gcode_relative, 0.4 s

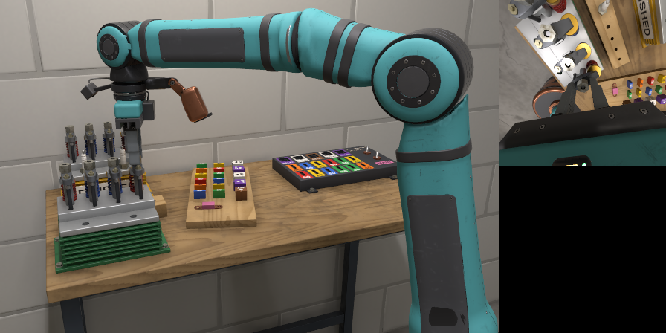R 630 339 191, 0 0 -100, 90 -43 0, 28. Base. Camera -335 613 531, 82 -46 -35, -49 -87 0

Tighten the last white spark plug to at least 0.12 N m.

G91 G1 X0.0 Y0.3 Z9.4
